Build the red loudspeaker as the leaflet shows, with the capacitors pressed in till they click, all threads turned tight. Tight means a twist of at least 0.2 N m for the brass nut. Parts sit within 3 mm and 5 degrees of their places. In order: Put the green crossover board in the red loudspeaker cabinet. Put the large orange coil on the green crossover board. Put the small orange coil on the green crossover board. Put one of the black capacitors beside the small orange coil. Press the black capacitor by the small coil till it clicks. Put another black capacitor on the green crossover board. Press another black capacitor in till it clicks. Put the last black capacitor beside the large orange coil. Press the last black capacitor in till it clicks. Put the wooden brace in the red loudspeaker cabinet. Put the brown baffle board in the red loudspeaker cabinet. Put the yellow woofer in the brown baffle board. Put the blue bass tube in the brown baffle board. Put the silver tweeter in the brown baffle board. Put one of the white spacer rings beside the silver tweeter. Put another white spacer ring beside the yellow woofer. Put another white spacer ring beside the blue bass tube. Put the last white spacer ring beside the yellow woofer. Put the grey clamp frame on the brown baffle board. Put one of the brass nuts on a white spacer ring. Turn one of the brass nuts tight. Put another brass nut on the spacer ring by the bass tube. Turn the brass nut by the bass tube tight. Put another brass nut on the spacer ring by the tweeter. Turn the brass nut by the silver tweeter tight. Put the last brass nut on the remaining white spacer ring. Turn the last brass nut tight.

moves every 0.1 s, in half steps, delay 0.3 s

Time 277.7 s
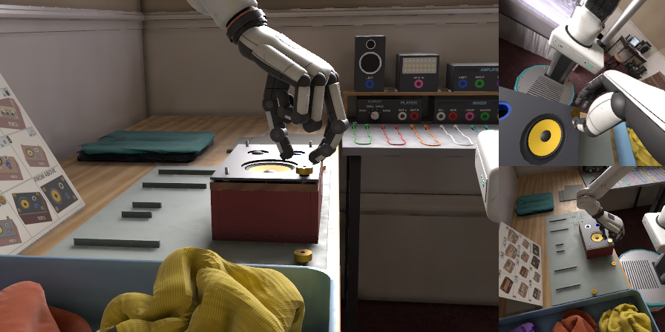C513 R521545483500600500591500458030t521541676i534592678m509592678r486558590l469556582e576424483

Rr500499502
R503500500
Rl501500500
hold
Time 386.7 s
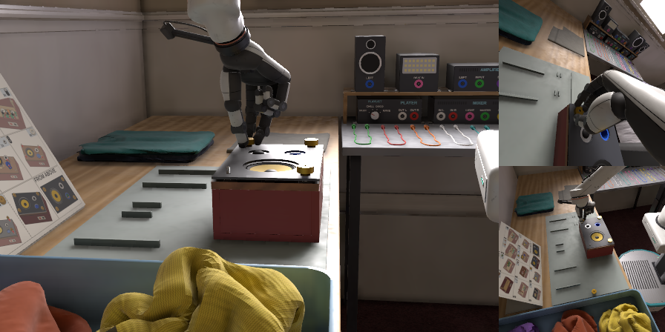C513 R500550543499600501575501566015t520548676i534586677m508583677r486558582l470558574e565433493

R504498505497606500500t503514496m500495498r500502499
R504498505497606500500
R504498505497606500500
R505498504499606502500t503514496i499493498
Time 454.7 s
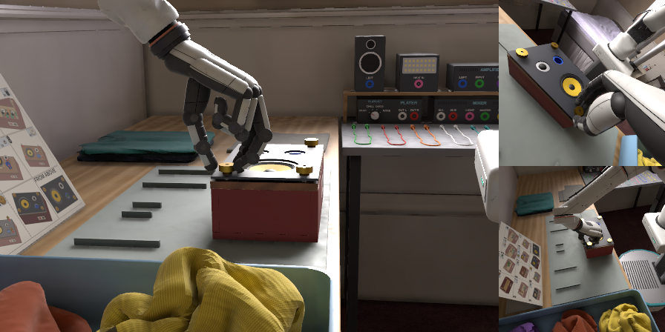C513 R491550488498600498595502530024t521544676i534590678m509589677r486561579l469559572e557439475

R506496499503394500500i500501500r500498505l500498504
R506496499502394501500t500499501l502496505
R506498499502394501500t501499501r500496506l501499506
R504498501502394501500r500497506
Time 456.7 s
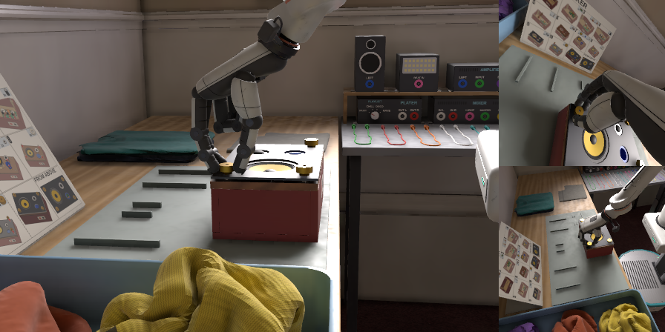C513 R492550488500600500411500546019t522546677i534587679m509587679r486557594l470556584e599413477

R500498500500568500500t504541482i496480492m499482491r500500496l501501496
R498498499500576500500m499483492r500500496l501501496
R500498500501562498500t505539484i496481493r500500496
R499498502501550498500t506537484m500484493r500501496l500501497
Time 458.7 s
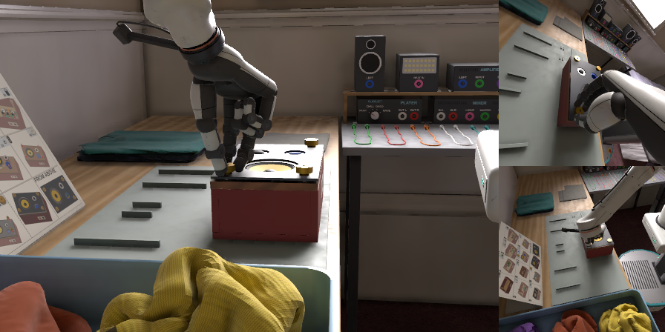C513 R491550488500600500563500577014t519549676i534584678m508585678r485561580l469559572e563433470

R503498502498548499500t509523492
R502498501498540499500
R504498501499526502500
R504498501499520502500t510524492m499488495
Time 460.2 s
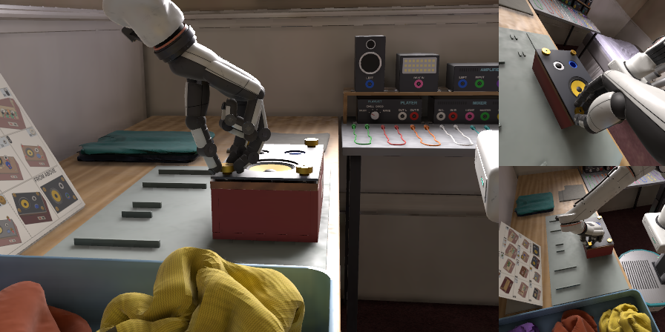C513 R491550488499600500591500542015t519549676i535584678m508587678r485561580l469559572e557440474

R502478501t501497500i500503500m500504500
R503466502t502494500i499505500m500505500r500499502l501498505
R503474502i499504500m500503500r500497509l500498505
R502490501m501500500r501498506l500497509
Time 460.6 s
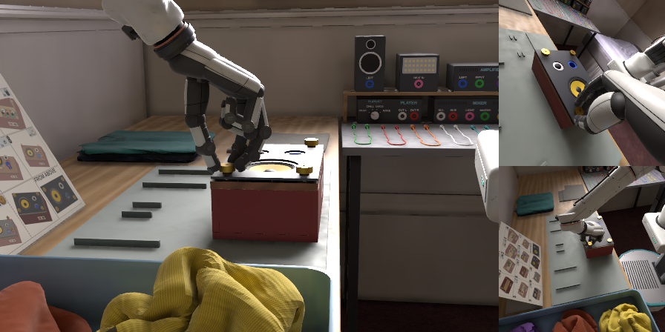C513 R491549488499600500591500542021t519546676i535588678m508589678r485561580l469559572e557439474

Rt501499500l500499505
Rr500498505l501501504
R504494501t501497500i500503500m500503500l501500502
R510478500t500493500i500507500m500507500l501500502
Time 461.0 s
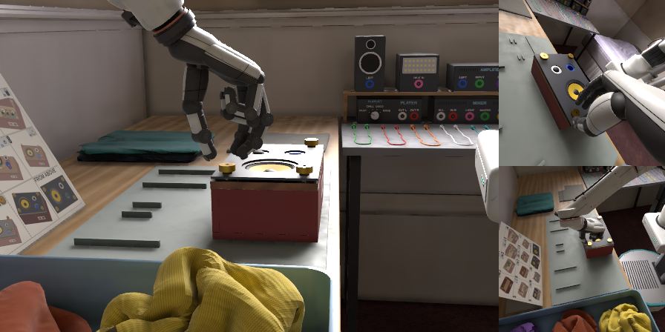C513 R491545488499600500591500542030t521541676i534592678m509592678r486558587l469556580e558438474

R517458500r500500503l501499502
R528438499r500501502
R537430497r500501502l501499502
R540432497
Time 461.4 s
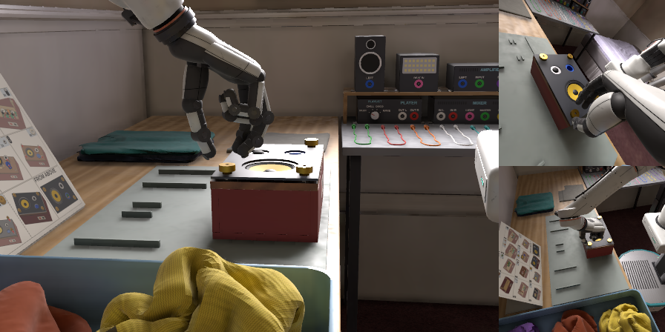C513 R493540488499600500591501542041t521535676i534598678m509598678r486556592l469556583e561436474

R538444496
R532456497
R526468499
R514484501
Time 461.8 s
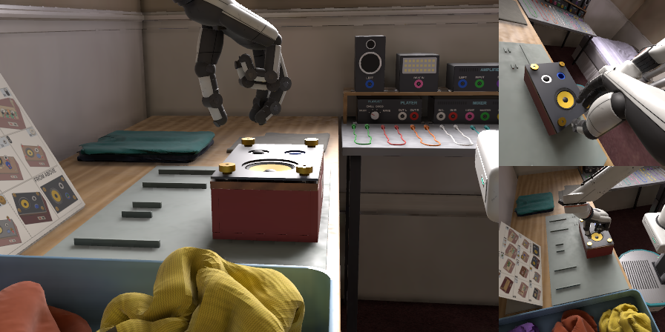C513 R499528487498600500591501542043t521534676i534599678m509599678r486557594l470555585e571427474

hold
hold
R503498502
hold
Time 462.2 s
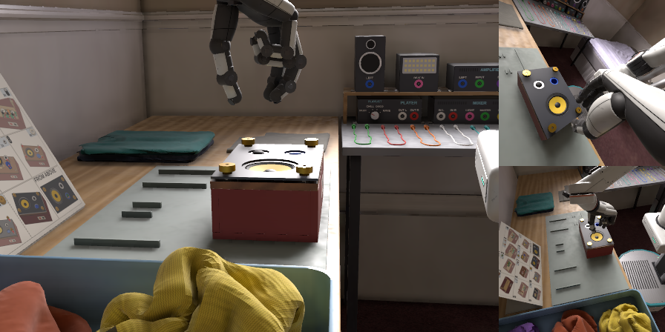C513 R503522487499600500591501542043t521534676i534599678m509599678r486557594l470555585e574425474

hold
hold
hold
R503498500
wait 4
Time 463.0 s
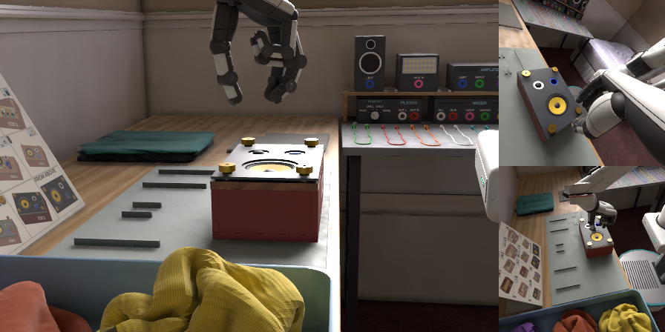C513 R503522487499600500591500542043t521534676i534599678m509599678r486557594l470555585e574425474

hold
hold
hold
hold
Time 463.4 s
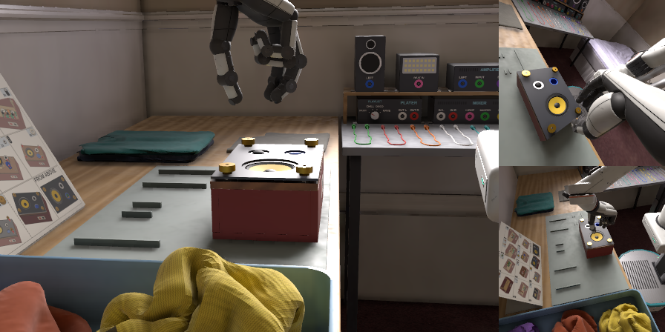C513 R503522487499600500591500542043t521534676i534599678m509599678r486557594l470555585e574425474

hold
hold
hold
hold
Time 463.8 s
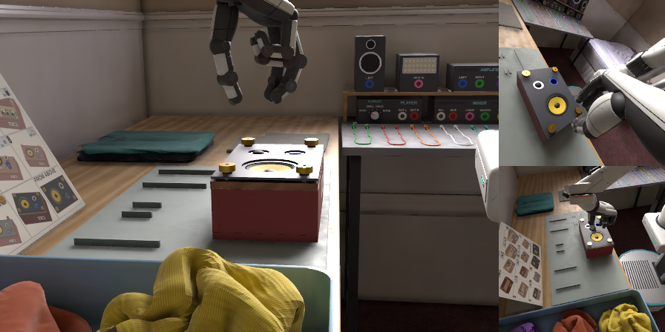C513 R503522487499600500591500542043t521534676i534599678m509599678r486557594l470555585e574425474

done
